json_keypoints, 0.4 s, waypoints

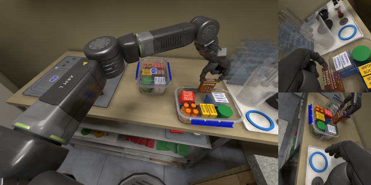R 460 -480 1021, 0 1 -100, 26 97 1, 96, tips 15 -12 123, 21 106 124, 4 106 125, -13 107 122, -28 104 102. L 558 -129 1010, 0 0 -100, -40 92 0, 32, tips 11 -14 125, 21 -80 126, 6 -43 74, -10 -40 66, -21 -39 60. Base. Head 19 43. Camera 110 24 1338, 63 25 -73, 33 -94 -3
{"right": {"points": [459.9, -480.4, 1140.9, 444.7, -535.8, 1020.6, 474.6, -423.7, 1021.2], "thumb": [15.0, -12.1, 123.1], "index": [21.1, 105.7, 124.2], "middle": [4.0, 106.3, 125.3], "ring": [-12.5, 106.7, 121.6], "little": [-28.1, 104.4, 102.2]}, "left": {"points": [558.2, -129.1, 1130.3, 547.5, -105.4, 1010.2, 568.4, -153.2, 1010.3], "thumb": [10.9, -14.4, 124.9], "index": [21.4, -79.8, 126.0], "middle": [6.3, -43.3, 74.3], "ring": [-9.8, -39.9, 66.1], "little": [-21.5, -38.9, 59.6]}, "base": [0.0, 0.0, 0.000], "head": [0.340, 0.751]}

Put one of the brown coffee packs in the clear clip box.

{"right": {"points": [459.7, -480.2, 1141.0, 444.6, -535.7, 1020.8, 474.5, -423.7, 1021.2], "thumb": [14.9, -12.0, 123.1], "index": [21.1, 105.6, 124.3]}, "left": {"points": [553.9, -129.8, 1109.0, 546.9, -111.3, 989.2, 561.7, -145.7, 988.8], "thumb": [11.6, -22.2, 124.3], "index": [20.9, -72.6, 125.3], "middle": [6.3, -43.8, 74.3], "ring": [-9.8, -40.1, 65.6], "little": [-21.3, -38.9, 59.6]}, "base": [0.1, 0.2, 0.000]}
